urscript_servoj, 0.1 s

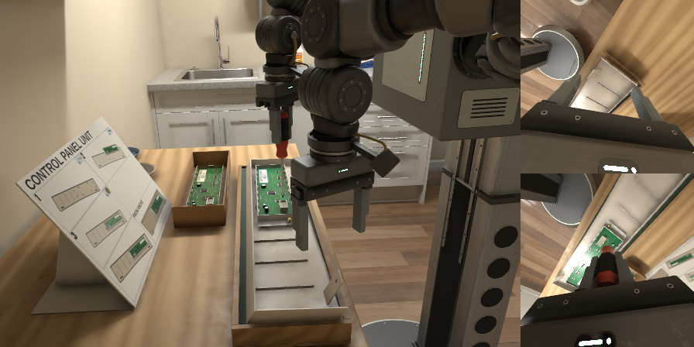R joints 130 -9 -121 107 -42 28 -107, 415 32 250, -1 0 -100, 72 70 -1, 28. L joints 118 56 -119 130 -76 9 89, 402 363 200, -2 1 -100, 95 30 -1, 91. Torso joints 776. Base. Camera 567 871 516, -11 -92 -38, -99 13 -3
servoj([2.2655, -0.1638, -2.1204, 1.8743, -0.7333, 0.4851, -1.8628]) # right
rq_move(190) # right
servoj([2.0565, 0.9720, -2.0852, 2.2665, -1.3315, 0.1512, 1.5506]) # left
rq_move(45) # left
set_torso([0.776])
set_base([0.000, 0.000, 0.0000])

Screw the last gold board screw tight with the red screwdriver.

servoj([2.2804, -0.2036, -2.1281, 1.8549, -0.7055, 0.4918, -2.2812]) # right
rq_move(255) # right
servoj([2.0588, 0.9703, -2.0839, 2.2657, -1.3328, 0.1548, 1.5514]) # left
set_torso([0.775])
